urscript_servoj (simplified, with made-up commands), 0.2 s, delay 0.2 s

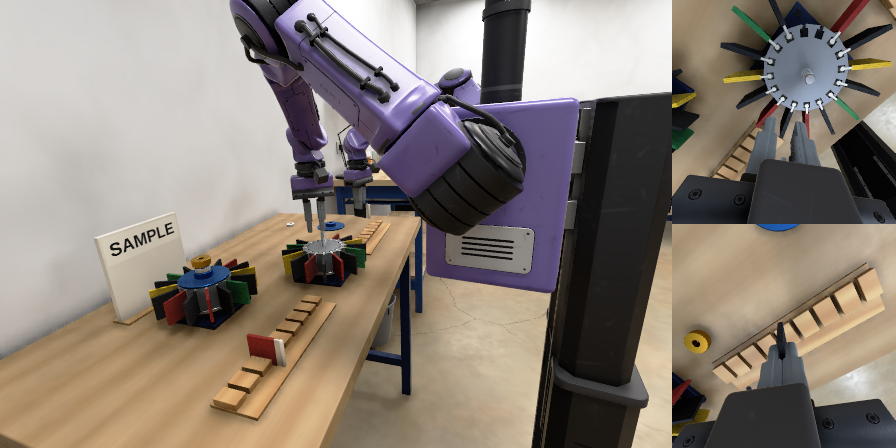R joints 148 51 17 105 -41 -75 62, 482 -362 965, 0 -1 -100, -26 -96 1, 5. L joints 137 7 51 102 -24 -69 30, 432 -4 1004, 1 -1 -100, -80 -60 0, 19. Torso joints 749. Base. Camera 13 627 1231, 48 -83 -29, -88 -48 -7
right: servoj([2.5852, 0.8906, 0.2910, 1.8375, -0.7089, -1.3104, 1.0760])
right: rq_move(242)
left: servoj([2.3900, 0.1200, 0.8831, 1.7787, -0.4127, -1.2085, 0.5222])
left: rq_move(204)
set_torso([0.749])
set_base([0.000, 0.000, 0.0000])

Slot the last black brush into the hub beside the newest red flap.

right: servoj([2.5515, 0.5784, 0.4007, 1.8812, -0.5222, -1.1834, 1.5741])
right: rq_move(255)
left: servoj([2.6082, 0.3607, 0.5822, 2.1358, -0.5090, -1.0101, 0.7741])
set_base([0.000, 0.000, 0.0001])
